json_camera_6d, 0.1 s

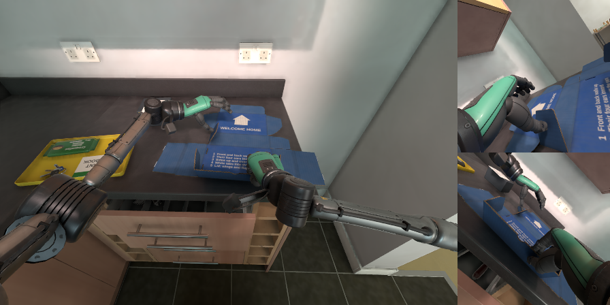R 67 67 517, -3 40 91, -18 -90 39, 0, tips 17 40 124, 22 53 126, 5 50 123, -12 46 121, -27 49 109. L -33 -118 660, 61 36 70, -68 69 25, 80, tips 15 0 124, 21 -94 126, 4 -94 125, -13 -95 122, -27 -92 108. Base. Head 2 40. Camera 455, 0 -72 -69
{"right": {"position": [0.067, 0.067, 0.517], "rotation": [-0.983, 0.153, -0.104, -0.182, -0.902, 0.391], "gripper": 0.000, "thumb": [0.017, 0.040, 0.124], "index": [0.022, 0.053, 0.126], "middle": [0.005, 0.050, 0.123], "ring": [-0.012, 0.046, 0.121], "little": [-0.027, 0.049, 0.109]}, "left": {"position": [-0.033, -0.118, 0.660], "rotation": [0.394, 0.632, -0.668, -0.684, 0.687, 0.246], "gripper": 0.080, "thumb": [0.015, 0.000, 0.124], "index": [0.021, -0.094, 0.126], "middle": [0.004, -0.094, 0.125], "ring": [-0.013, -0.095, 0.122], "little": [-0.027, -0.092, 0.108]}, "base": [0.000, 0.000, 0.000], "head": [0.037, 0.702]}

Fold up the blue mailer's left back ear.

{"right": {"position": [0.068, 0.068, 0.519], "rotation": [-0.982, 0.159, -0.104, -0.188, -0.895, 0.405], "gripper": 0.000, "thumb": [0.017, 0.071, 0.108], "index": [0.018, 0.026, 0.112], "middle": [0.005, 0.046, 0.122], "ring": [-0.012, 0.045, 0.121], "little": [-0.028, 0.049, 0.109]}, "left": {"position": [-0.080, -0.130, 0.643], "rotation": [0.394, 0.628, -0.671, -0.690, 0.684, 0.236], "gripper": 0.081, "thumb": [0.015, 0.001, 0.124], "index": [0.021, -0.095, 0.126], "middle": [0.004, -0.094, 0.125], "ring": [-0.012, -0.094, 0.122], "little": [-0.028, -0.095, 0.107]}, "base": [0.000, 0.000, 0.000], "head": [0.036, 0.701]}
